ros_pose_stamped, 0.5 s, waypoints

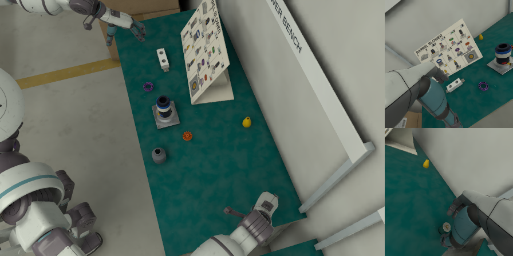R 700 -661 58, -1 -1 -100, 98 21 -1, 57, tips 22 18 153, 30 97 155, 5 96 155. L 732 216 195, -1 0 -100, -89 46 1, 119, tips 21 14 152, 30 -128 154, 6 -130 155. Base. Camera 330 -762 1340, 28 36 -89, 78 -63 -2
right_pose: {position: {x: 0.6999, y: -0.6611, z: 0.0580}, orientation: {x: 0.628, y: 0.778, z: -0.005, w: 0.000}}
right_gripper: {position: 0.0575}
right_thumb: {thumb_x: 0.0218, thumb_y: 0.0184, thumb_z: 0.1533}
right_index: {index_x: 0.0298, index_y: 0.0968, index_z: 0.1547}
right_middle: {middle_x: 0.0054, middle_y: 0.0957, middle_z: 0.1549}
left_pose: {position: {x: 0.7320, y: 0.2157, z: 0.1947}, orientation: {x: 0.521, y: -0.853, z: -0.003, w: 0.002}}
left_gripper: {position: 0.1190}
left_thumb: {thumb_x: 0.0211, thumb_y: 0.0136, thumb_z: 0.1519}
left_index: {index_x: 0.0299, index_y: -0.1283, index_z: 0.1540}
left_middle: {middle_x: 0.0060, middle_y: -0.1300, middle_z: 0.1545}
base: {forward: 0.0000, left: 0.0000, turn_left: 0.000}

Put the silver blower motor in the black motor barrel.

right_pose: {position: {x: 0.6990, y: -0.6611, z: 0.0437}, orientation: {x: 0.626, y: 0.780, z: -0.004, w: 0.001}}
right_gripper: {position: 0.0406}
right_thumb: {thumb_x: 0.0209, thumb_y: 0.0248, thumb_z: 0.1533}
right_index: {index_x: 0.0297, index_y: 0.0871, index_z: 0.1547}
right_middle: {middle_x: 0.0055, middle_y: 0.0839, middle_z: 0.1549}
left_pose: {position: {x: 0.7317, y: 0.2158, z: 0.1950}, orientation: {x: 0.525, y: -0.851, z: -0.002, w: 0.003}}
left_thumb: {thumb_x: 0.0211, thumb_y: 0.0132, thumb_z: 0.1521}
left_index: {index_x: 0.0296, index_y: -0.1292, index_z: 0.1535}
left_middle: {middle_x: 0.0062, middle_y: -0.1301, middle_z: 0.1544}
base: {forward: -0.0003, left: -0.0003, turn_left: 0.000}
